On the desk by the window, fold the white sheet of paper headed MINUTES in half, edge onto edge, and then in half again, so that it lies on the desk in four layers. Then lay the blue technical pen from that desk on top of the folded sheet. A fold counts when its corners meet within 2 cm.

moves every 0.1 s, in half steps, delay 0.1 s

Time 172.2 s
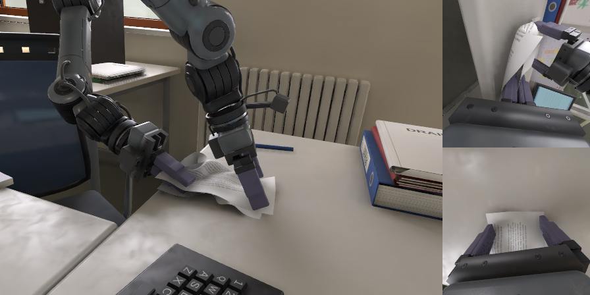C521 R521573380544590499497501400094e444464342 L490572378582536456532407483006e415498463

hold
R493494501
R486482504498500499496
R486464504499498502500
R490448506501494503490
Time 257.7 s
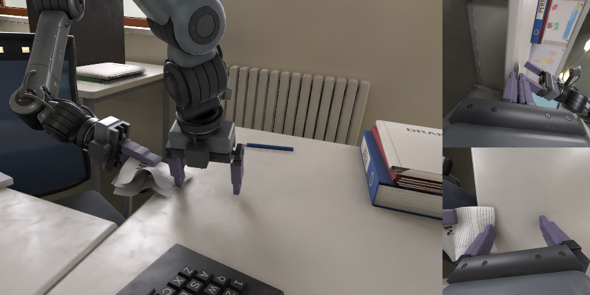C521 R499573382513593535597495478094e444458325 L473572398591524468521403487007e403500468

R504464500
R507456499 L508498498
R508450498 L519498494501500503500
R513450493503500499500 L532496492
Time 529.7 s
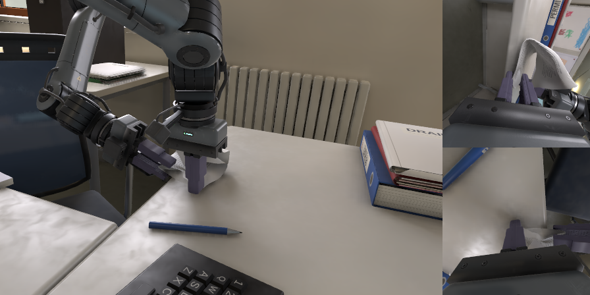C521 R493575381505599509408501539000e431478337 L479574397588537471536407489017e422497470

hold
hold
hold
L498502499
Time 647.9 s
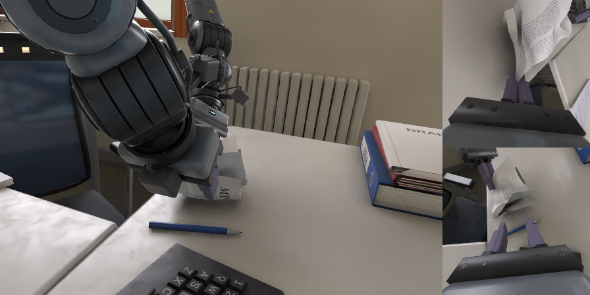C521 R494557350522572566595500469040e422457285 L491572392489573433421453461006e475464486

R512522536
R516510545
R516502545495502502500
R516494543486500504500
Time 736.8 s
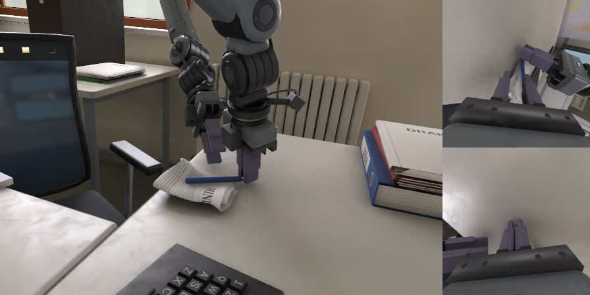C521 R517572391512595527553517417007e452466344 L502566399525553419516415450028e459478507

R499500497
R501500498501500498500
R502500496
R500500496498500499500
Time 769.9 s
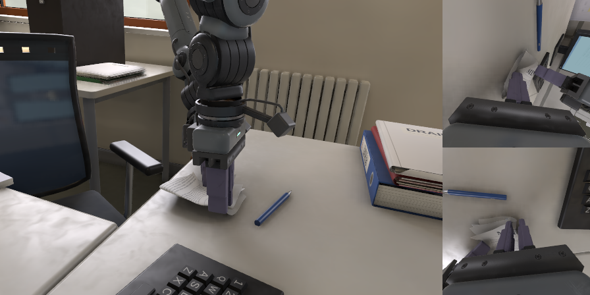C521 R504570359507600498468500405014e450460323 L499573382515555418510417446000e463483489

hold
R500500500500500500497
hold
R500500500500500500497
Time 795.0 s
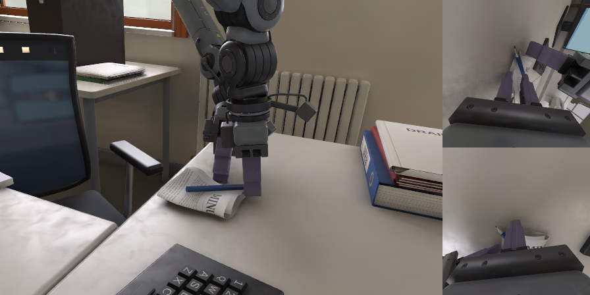C521 R518572374514599497494498400000e454463345 L503570385491551415496414449021e467479482

hold
hold
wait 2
R500502500 L501500498
R500506500 L500500496
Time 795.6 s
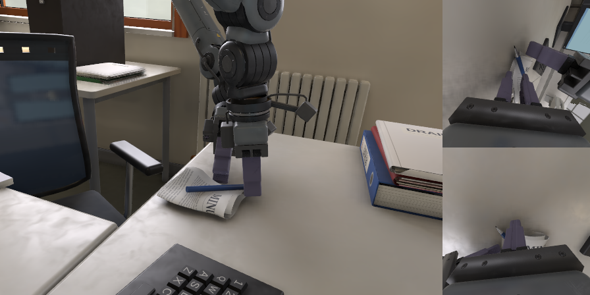C521 R518572374514599497494498400000e454463345 L503570385491551415496414449021e467479482

R499508502 L498502495
R499510502 L498502495
R500512500 L498502495
R500510500 L500504496
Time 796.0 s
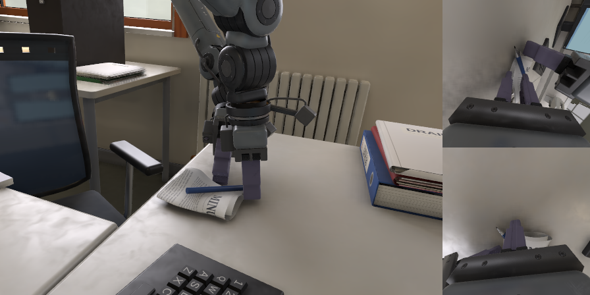C521 R518573374514599497494498400000e453464346 L503571384491551415496414449021e467479481

R499508502 L499504497
L498504499
R500502500
hold
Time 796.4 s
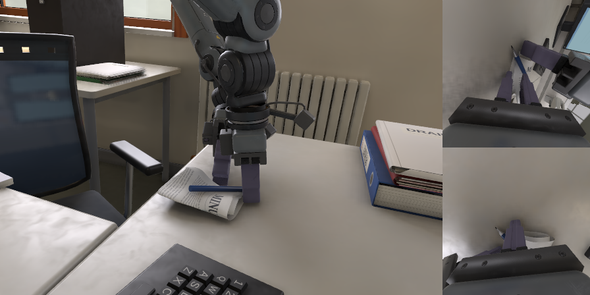C521 R518575374514599497494498400000e453465347 L503571383492551415495414449020e467480481

hold
hold
hold
R500496500 L500500500
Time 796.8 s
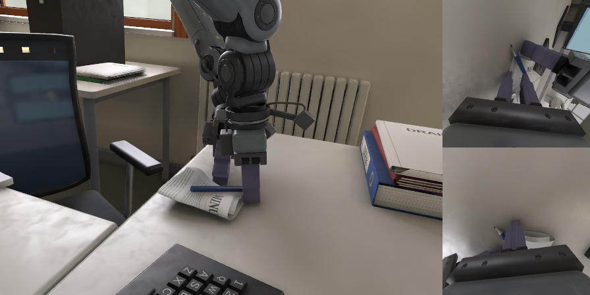C521 R518575374514599497494498400000e453465347 L503571383492551415495414449020e467480481

R500490500 L499496502
R503484499499496497500 L499494506
R506480501500492496510 L501492512500498500500
R505480507504484493507 L501492514500494500500
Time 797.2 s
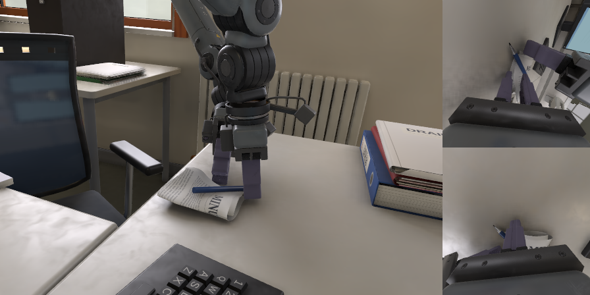C521 R518572374515599497496498400000e453464345 L503570384492551415496414449021e467479482

R506480515506476489510 L501494514500490500500
R505486516507472488500 L498494512500490500500
R504492518506468489517 L498492512500488500500
R504494522506468489500 L496492512503486499500
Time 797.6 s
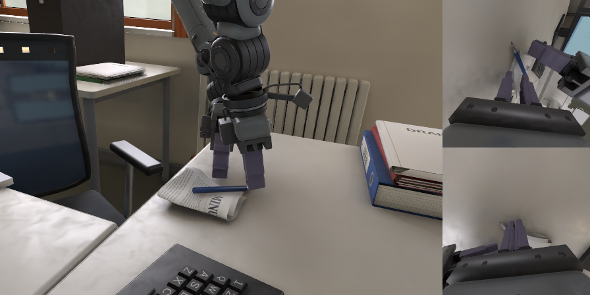C521 R519569377523597505515501401004e454460337 L503569387498551414499414449021e467478488

R503498524506468489518 L494492511503486499500
R499500522506468489500 L496490507502486501500
R498500520506470489500e500490484 L495492504502486501500
R499504518505474491500 L496492503501488498500
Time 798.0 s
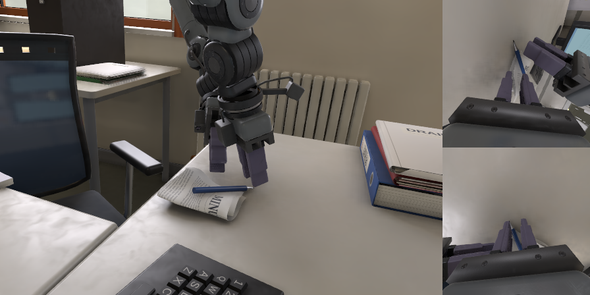C521 R519568382528595515539503408022e453459333 L502567389507553416505415447021e465478495

R500508516504480493500 L496492503502488501500
R498510512505488496500 L496492503502490501500
R498510508502492496500 L497494501500494500500
L498498499500496500500
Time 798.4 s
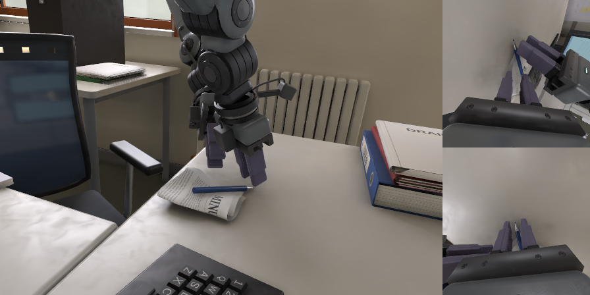C521 R519570385530593521551503414022e453459332 L501565390514554417509416447021e464478498

R502502501 L500500500
hold
hold
R501504503499498502500 L497502501500500500496
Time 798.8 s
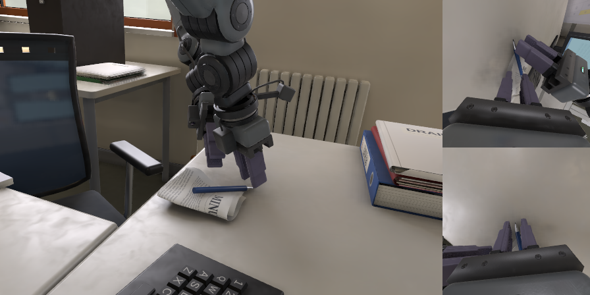C521 R519570385531593521552503414022e453459332 L501565390515554417510416447021e463478499

R501508503499496502497 L496504500500498500500
R500512504499496502500 L495508502500496500496
R501514503497496501500 L493510501500496500500e498502499
R502512501 L493508501
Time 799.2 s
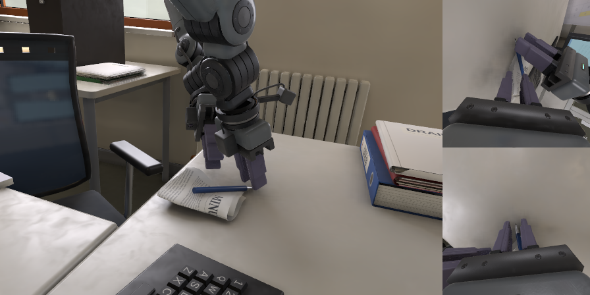C521 R520572386529593521554503416022e453460334 L500566390516554418511416447021e463479499

R502510501 L496504500500498500500
hold
L499500502500498500496
R501500498500500500496
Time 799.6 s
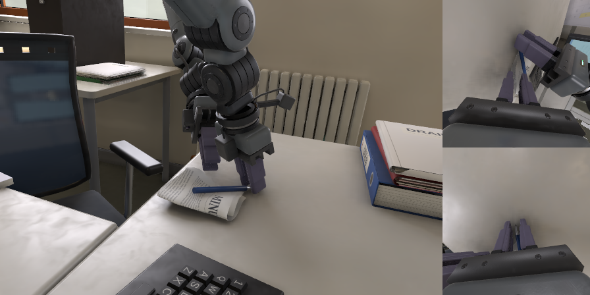C521 R520574386529593521555502416019e453461336 L499567390517554418512416447017e462479499

L500500500500500500496
R500500500500500500496
L500500500500500500496
R500500500500500500497 L500500500500500500497
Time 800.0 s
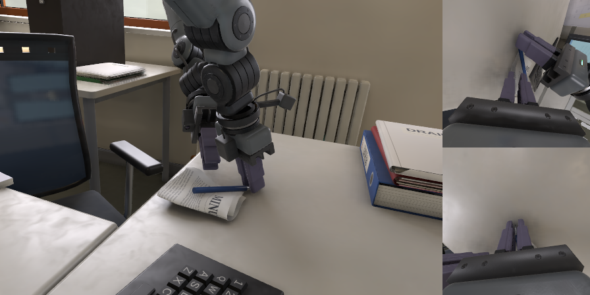C521 R520574386529593521555502416011e453462336 L499567390518554418512416447013e462479499

hold
R500500500500500500497 L500500500500500500497
L500500500500500500497
hold
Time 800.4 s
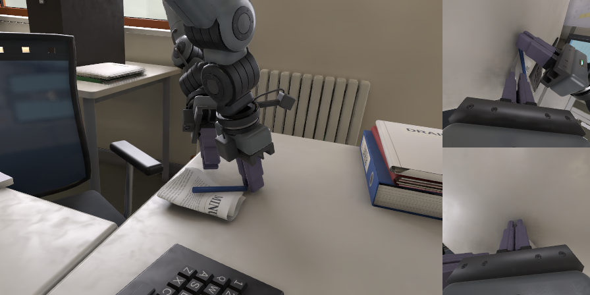C521 R520574386529593521555502416006e453462336 L499567390518554418512416447009e462479499

hold
hold
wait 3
L500500500500500500497
hold
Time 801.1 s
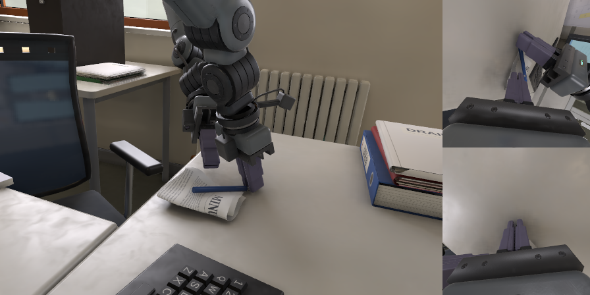C521 R520574386529593521555502416006e453462336 L499567390518554418512416447000e462479499

hold
L499500497500498500500
L498498492500496500500
L496496486500494500500
L497496485500492500500
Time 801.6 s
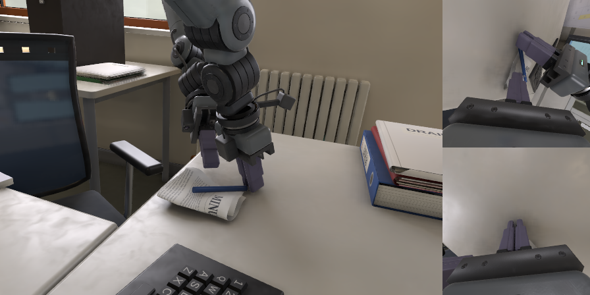C521 R520574386529593521555502416006e453462336 L499567389519554418513416447000e462479499

L498498483500494500500
L497500480500496500500
L496500478500496500500
L496502478
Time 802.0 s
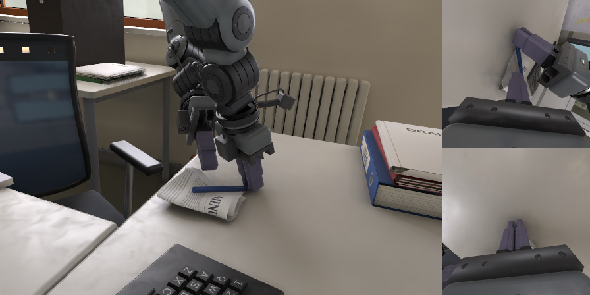C521 R520574386529593521555502416006e453462336 L498566386523554419515416448000e462481497

L499506481
L500510487
L501516494
L501522498
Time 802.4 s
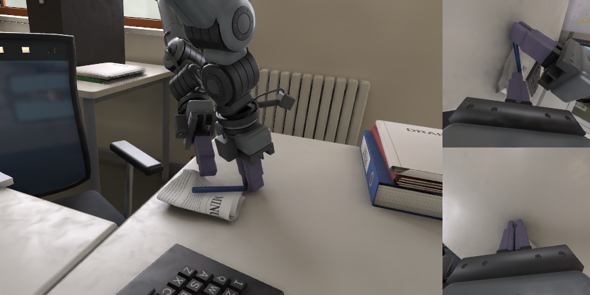C521 R520574386529593521555502416006e453462336 L498567381523554419516416448000e461483494

L501522498
L501518498
L502514501
R500498500 L499510502
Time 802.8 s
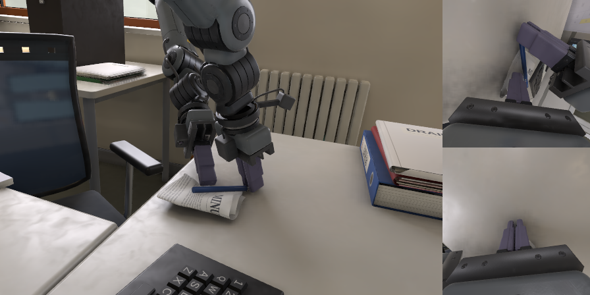C521 R520574386529593521555502416006e453462336 L498572381523554419516416448000e460485491

R500496500502500501500 L499506502
R500492500
R500486500504502500500
R500482500507502499500
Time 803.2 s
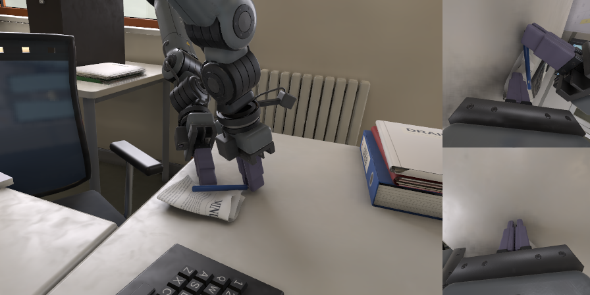C521 R520573386528593522555503416006e453461335 L499573381523554419516416448000e460486491

R500482496508504498500
R498484495508504498500
R499486497508504498500
R500490500506504497500
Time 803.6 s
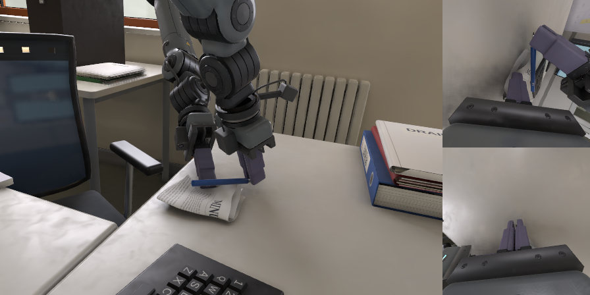C521 R520569385530592526552507415006e452459330 L498573381523554419516416448000e460486491

R498496499
hold
hold
hold
R500496500
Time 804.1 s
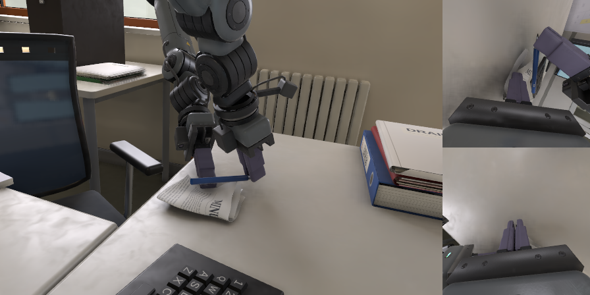C521 R520568385532590528551508414006e452459327 L499573381523554419516416448000e460486491

R498492499
R497492496
R494494494501502498500
R490496493
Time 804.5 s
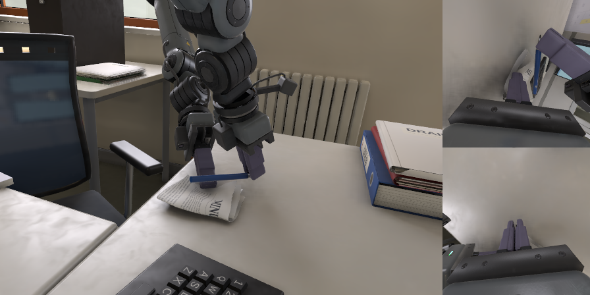C521 R519567385532590528551508414006e452458326 L499573381523554419516416448000e460486491

R490498490503500499500
R491498491
R491502491502500501500
R493508496503500499500
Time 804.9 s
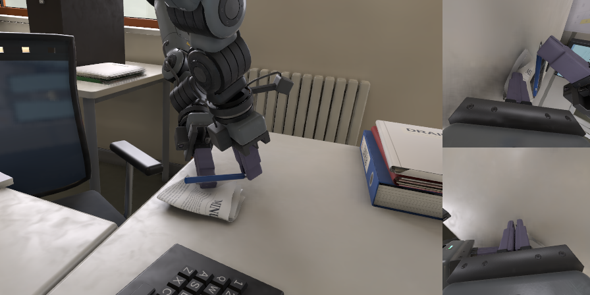C521 R517566383533590529551509414006e450457322 L499573381523554419516416448000e460486491

R496514498
R498516499
R500514500
R500514500501500498500
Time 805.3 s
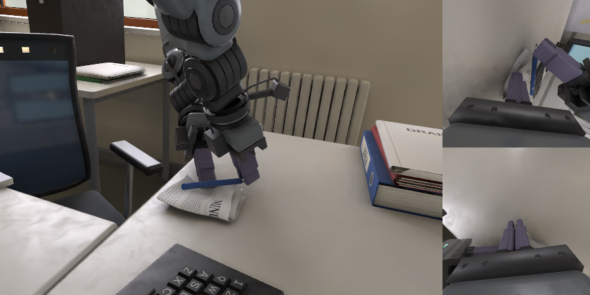C521 R517568382534589530551510414006e450459321 L499573381523554419516416448000e460486491

R500512500
R501510503
R503506504
R502504501
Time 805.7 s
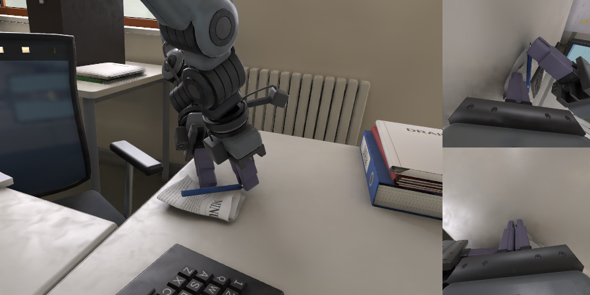C521 R517571382534589531551510414006e449461322 L499573381523554419516416448000e460486491

hold
hold
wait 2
R498502499501500498500
hold
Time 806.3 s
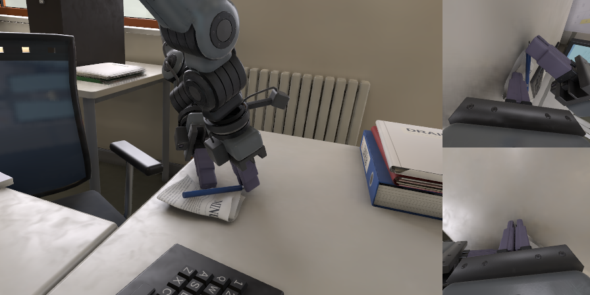C521 R517572382534589531551510414006e449461323 L499573381523554419516416448000e460486491

R497502501501500498500
R501502503
R500502500 L499498502
L499492502
